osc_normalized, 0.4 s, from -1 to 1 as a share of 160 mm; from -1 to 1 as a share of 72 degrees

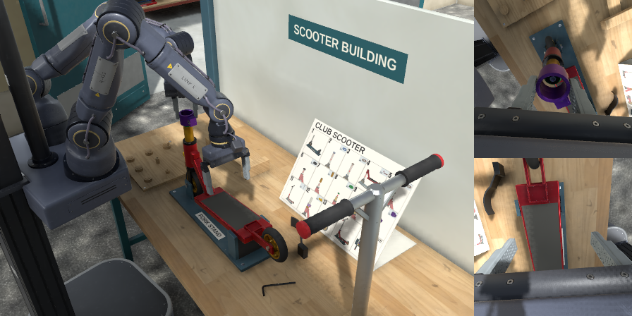R 290 -499 961, -2 -12 -99, -99 17 0, 110. L 367 -224 1048, 0 1 -100, 77 -64 0, 46. Base. Camera -387 -1318 1723, 55 63 -54, 73 -68 -5

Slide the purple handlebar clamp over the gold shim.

[0.000, 0.000, 0.000, 0.000, 0.000, 0.000, -1.00, 0.001, 0.003, -0.294, 0.000, 0.000, 0.000, 0.27, 0.000, 0.000, 0.000]
